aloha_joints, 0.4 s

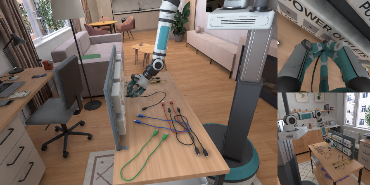R joints -47 77 89 20 -32 101, 542 457 896, 60 38 -70, 33 -92 -22, 10, tips 0 -12 145, 11 -4 145, 7 10 145, -8 12 145, -13 -5 146. Torso joints 943. Base. Camera 21 1221 1410, 45 -75 -48, -88 -47 -9
[-0.825, 1.341, 1.556, 0.346, -0.559, 1.765, 0.06, 0.000, -0.012, 0.145, 0.011, -0.004, 0.145, 0.007, 0.010, 0.145, -0.008, 0.012, 0.145, -0.013, -0.005, 0.146, 0.943, 0.000, 0.000, 0.000]

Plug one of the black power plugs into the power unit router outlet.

[-0.848, 1.437, 1.555, 0.310, -0.894, 1.823, 0.00, 0.000, -0.012, 0.144, 0.010, -0.003, 0.145, 0.006, 0.008, 0.145, -0.007, 0.009, 0.145, -0.010, -0.004, 0.145, 0.943, 0.000, 0.000, 0.000]
